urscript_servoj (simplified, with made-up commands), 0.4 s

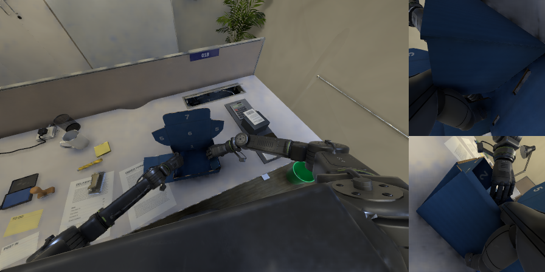R joints 34 47 -75 84 117 -32 -98, 422 -142 761, 18 21 -96, 1 98 22, 29, tips 10 22 103, 17 65 106, 3 64 106, -11 63 102, -22 60 92. L joints 13 32 -59 95 2 -24 -26, 452 60 765, 69 9 -72, -13 99 0, 0, tips 11 -33 103, 18 -43 106, 3 -43 104, -11 -41 102, -24 -42 91. Torso joints 799. Base. Camera 120 -17 1457, 54 -13 -83, -23 -97 0
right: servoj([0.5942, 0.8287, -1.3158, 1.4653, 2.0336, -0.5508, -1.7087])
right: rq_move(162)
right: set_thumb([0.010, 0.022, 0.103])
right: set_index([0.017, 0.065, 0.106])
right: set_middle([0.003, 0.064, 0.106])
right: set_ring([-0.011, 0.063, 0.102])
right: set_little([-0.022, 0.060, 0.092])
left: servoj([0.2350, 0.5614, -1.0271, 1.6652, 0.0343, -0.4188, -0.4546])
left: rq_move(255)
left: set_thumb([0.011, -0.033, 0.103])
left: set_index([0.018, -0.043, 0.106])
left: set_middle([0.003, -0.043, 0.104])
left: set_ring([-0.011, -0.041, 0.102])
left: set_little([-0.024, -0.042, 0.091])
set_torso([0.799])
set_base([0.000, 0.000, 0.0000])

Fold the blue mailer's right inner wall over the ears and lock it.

right: servoj([0.6571, 0.8541, -1.4120, 1.5371, 1.8971, -0.4603, -1.5505])
right: rq_move(210)
right: set_thumb([0.015, 0.049, 0.092])
right: set_index([0.017, 0.044, 0.100])
right: set_middle([0.004, 0.052, 0.102])
right: set_ring([-0.011, 0.057, 0.102])
right: set_little([-0.024, 0.057, 0.092])
left: servoj([0.2139, 0.5506, -1.0058, 1.6358, -0.0052, -0.3781, -0.4555])
left: set_thumb([0.017, -0.063, 0.087])
left: set_index([0.015, -0.023, 0.096])
left: set_middle([0.004, -0.037, 0.101])
left: set_ring([-0.010, -0.036, 0.100])
left: set_little([-0.023, -0.041, 0.091])
set_torso([0.800])
